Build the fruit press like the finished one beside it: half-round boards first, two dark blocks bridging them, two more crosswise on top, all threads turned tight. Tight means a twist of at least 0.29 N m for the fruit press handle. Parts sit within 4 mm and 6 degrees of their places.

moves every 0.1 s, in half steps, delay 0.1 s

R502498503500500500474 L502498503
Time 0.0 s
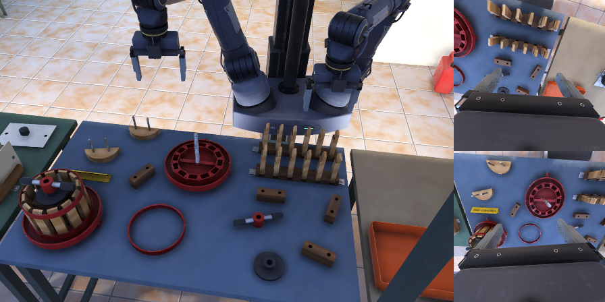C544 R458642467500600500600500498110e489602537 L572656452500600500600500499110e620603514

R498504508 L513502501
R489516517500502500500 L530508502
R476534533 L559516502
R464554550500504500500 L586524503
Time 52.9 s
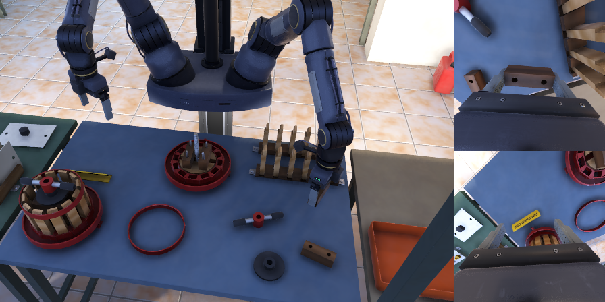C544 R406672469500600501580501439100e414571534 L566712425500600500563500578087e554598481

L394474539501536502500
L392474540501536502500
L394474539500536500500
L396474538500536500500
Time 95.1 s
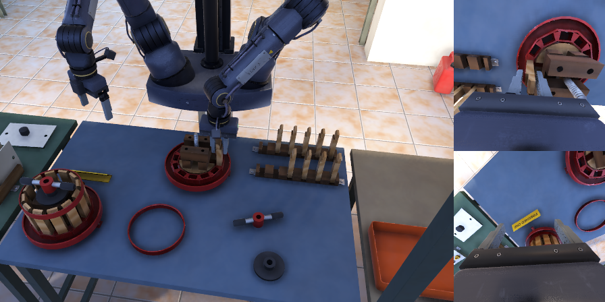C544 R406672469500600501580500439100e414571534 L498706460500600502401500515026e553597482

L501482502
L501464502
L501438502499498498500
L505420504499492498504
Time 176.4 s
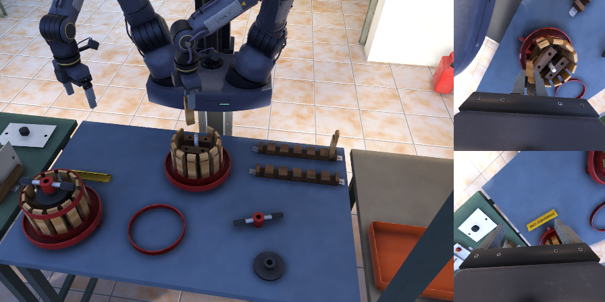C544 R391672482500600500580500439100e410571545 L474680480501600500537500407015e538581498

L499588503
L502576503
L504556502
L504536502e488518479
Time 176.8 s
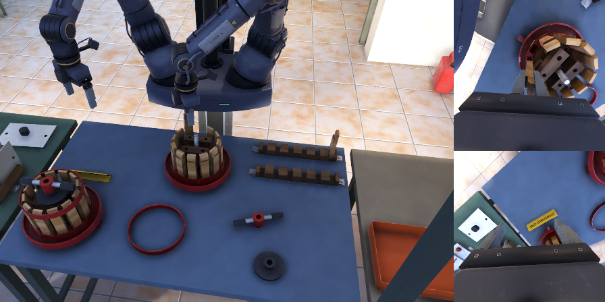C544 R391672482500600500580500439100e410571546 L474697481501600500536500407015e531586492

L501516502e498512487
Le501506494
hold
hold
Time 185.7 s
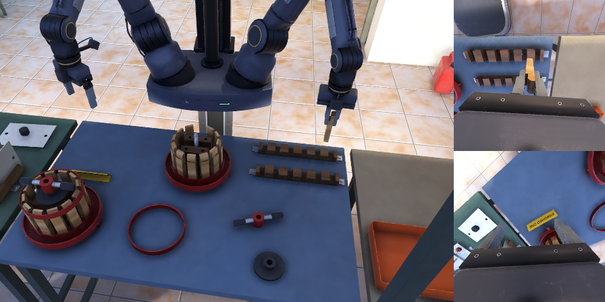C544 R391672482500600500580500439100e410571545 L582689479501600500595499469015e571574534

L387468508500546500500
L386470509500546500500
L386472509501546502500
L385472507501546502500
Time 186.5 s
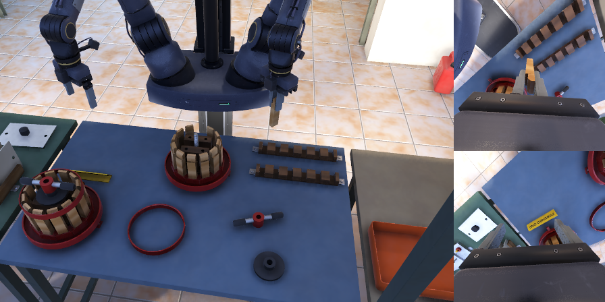C544 R391672482500600500580500439100e410571545 L535676481501600500556499417015e567572535

L386472506501546502500
L385472507499546503500
L386472509499546503500
L386474509501546502500
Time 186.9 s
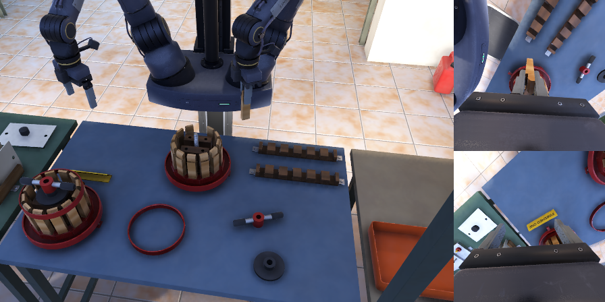C544 R391672482500600500580500439100e410571545 L512671483500600500526500403015e564573523

L389484507500546500500
L393502506500544500500
L411532507498536501500e445526417
L437560506499524503500
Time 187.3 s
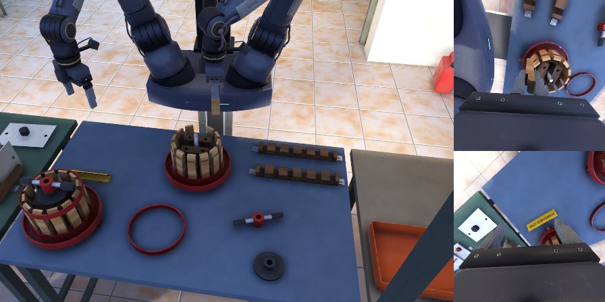C544 R391672482500600500580500439100e410571545 L489669484501600500495500400015e553577507

L464582504499514503500
L488590503
L499590503500502500500
L501582502
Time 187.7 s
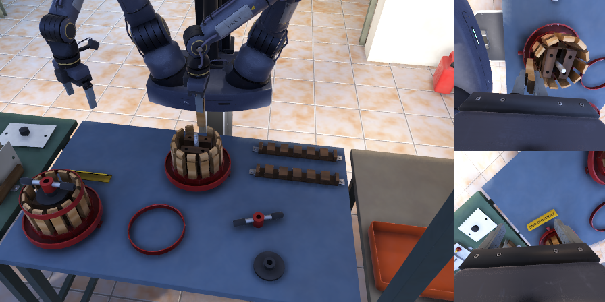C544 R391672482500600500580500439100e410571546 L482686484500600500486500401015e544583495

L501560502
L502542503
hold
L503504501
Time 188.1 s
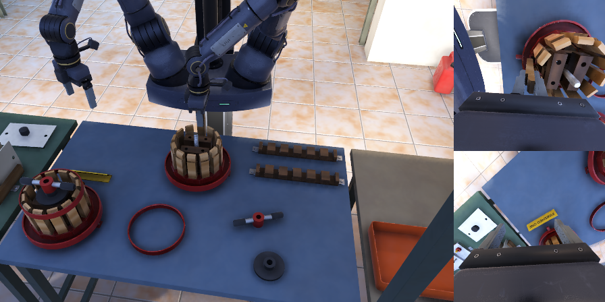C544 R391672482500600500580500439100e410571546 L482698484500600500485500401015e539586490

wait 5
L503498501
hold
hold
hold
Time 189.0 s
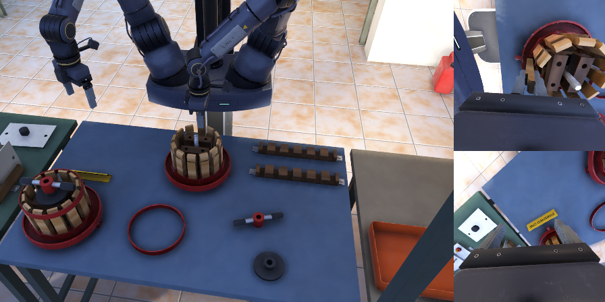C544 R391672482500600500580500439100e410571545 L482698484500600500485500401015e540586490

L500502493
L498506487499500503500
L498508487
L500508493
L502510499
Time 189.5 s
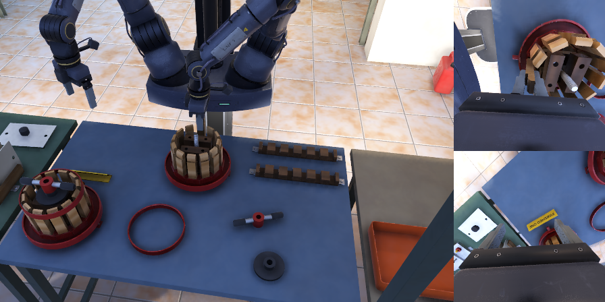C544 R391672482500600500580500439100e410571545 L482699481499600500486500401015e539588489

L501514502
L502520503
L502522503
L501522502
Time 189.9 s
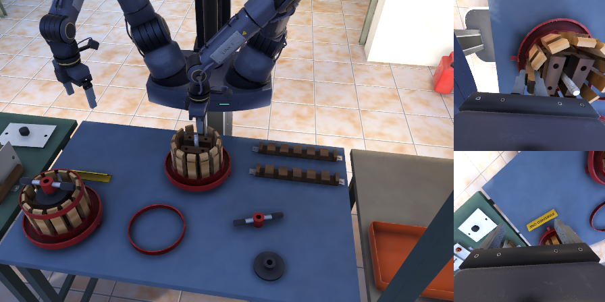C544 R391672482500600500580500439100e410571546 L482703481499600500485500401015e537589487

L501518502
hold
L501502502
hold
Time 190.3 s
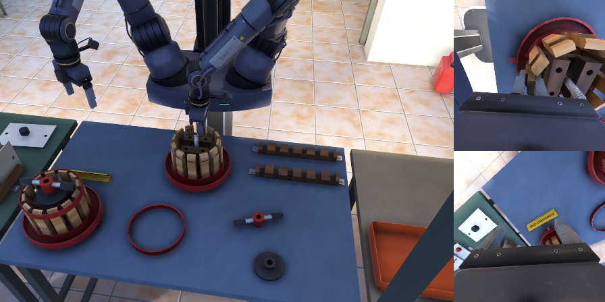C544 R391672482500600500580500439100e410571546 L482706481499600500485500401015e536590486

hold
L501500502500500500511
hold
hold
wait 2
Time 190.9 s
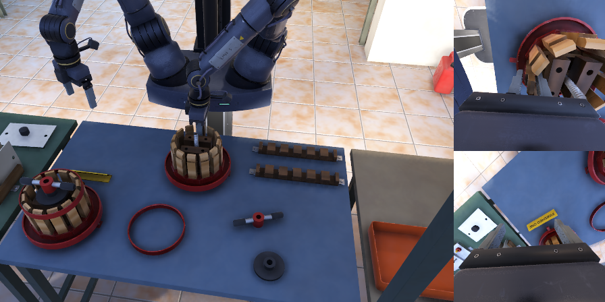C544 R391672482500600500580500439100e410571545 L482706481499600500485500401026e536590486

hold
L501490502
L501472502
L502444499500502500500
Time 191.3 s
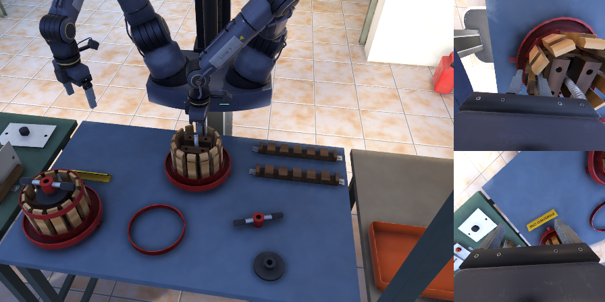C544 R391672482500600500580500439100e410571546 L482704481499600500485500401026e537589487

L501412494
L494400477500506500500
L488414453500512500500
L480448427500518500500
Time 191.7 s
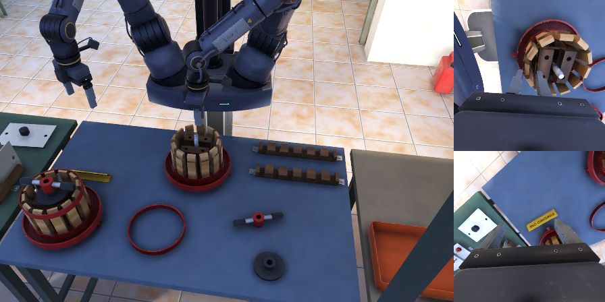C544 R391672482500600500580500439100e410571545 L481686477499600500481500402026e544584493

L473482402500524500500
L470512390500526500500
L470528390500526500500e470566433
L471532392499526498500e468572437
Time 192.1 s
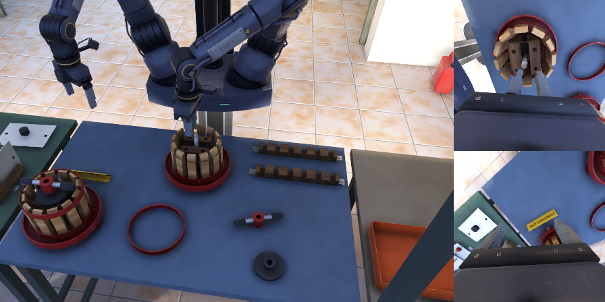C544 R391672482500600500580500439100e410571545 L475686455500600501464501407026e540594483

L470536390497528499500
L470538393498528501500
L470542393498526501500
L472558401498524501500
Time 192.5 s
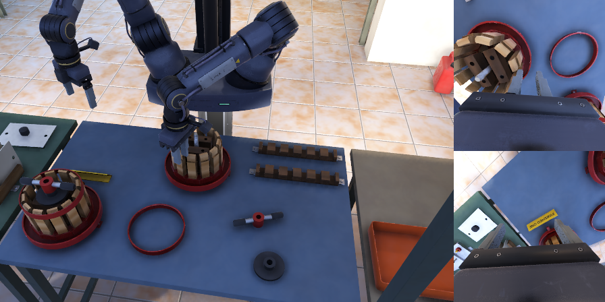C544 R391672482500600500580500439100e410571546 L468695430500600501446501416026e531610472

L477576419497520499500
L484592441497514499500
L491592465496508501500
L496578483
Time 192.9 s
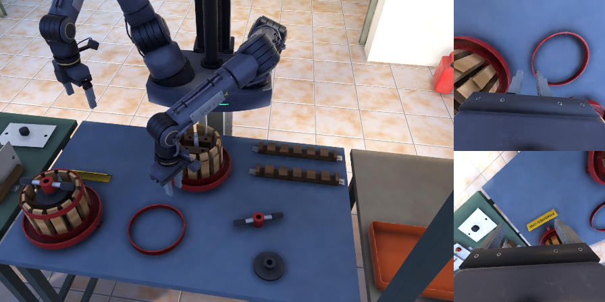C544 R391672482500600500580500439100e409571546 L465711420500600501438501421026e522626466

L499556496498502501500
L500532500
hold
hold
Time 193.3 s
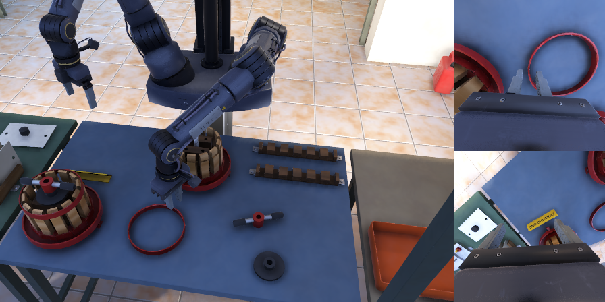C544 R391672482500600500580500439100e409571546 L464719419500600500438500422026e521631465

hold
hold
L502510503
L503522505
L503538505
